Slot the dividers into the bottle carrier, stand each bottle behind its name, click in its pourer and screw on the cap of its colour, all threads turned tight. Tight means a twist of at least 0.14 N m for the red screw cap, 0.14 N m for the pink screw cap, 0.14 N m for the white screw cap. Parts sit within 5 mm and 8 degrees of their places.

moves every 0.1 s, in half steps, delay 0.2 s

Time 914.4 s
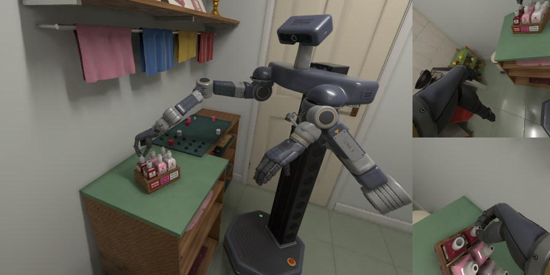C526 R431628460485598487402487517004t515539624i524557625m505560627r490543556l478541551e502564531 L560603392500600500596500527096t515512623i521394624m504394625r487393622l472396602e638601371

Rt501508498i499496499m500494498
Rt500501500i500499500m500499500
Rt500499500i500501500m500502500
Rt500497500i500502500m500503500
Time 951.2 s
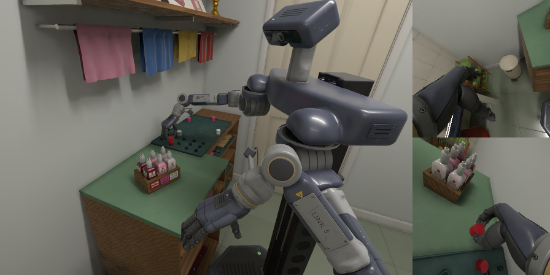C526 R453639526500600500423500436023t515526624i524565626m507564625r490543556l478542551e547579536 L508603334500600500600500504096t515512623i521394624m504394625r487393622l472396602e580601296

hold
hold
hold
hold
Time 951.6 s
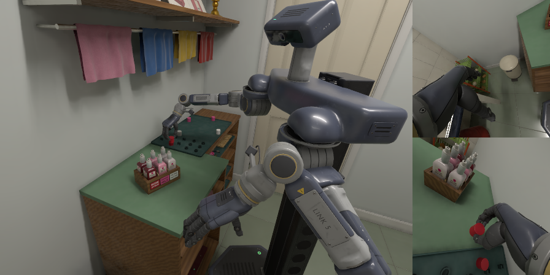C526 R454639527500600500423500436023t515526624i524565626m507564625r490543556l478542551e547579536 L509602335500600500600500504096t515512623i521394624m504394625r487393622l472396602e580601296

hold
hold
R495490481500490500500
R487480459500476500500
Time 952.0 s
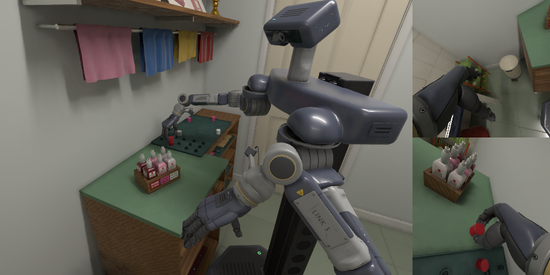C526 R454639527500600500423500436023t515526624i524565626m507564625r490543556l478542551e547579536 L509602335500600500600500504096t515512623i521394624m504394625r487393622l472396602e580601296

R477470436500464500500
R473462419500454500500e436482490
R472458411500448500500e427476485
R470456409500448500500e422474478
